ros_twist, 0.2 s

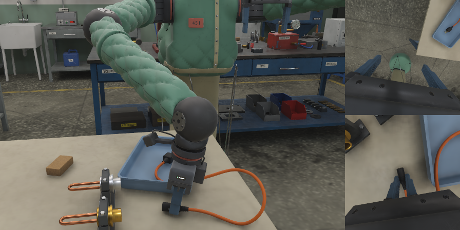R 1024 -212 869, -5 -17 -98, -97 26 0, 17. L 635 93 1204, 0 0 -100, 0 -100 0, 110. Camera 1609 -268 1299, -93 8 -35, 8 100 0

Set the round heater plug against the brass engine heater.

right_twist: {linear: {x: 0.001, y: -0.002, z: 0.035}, angular: {x: -0.01, y: -0.04, z: 0.04}}
right_gripper: {position: 0.000}
left_twist: {linear: {x: 0.000, y: 0.000, z: 0.000}, angular: {x: 0.00, y: 0.00, z: 0.00}}
left_gripper: {position: 0.110}
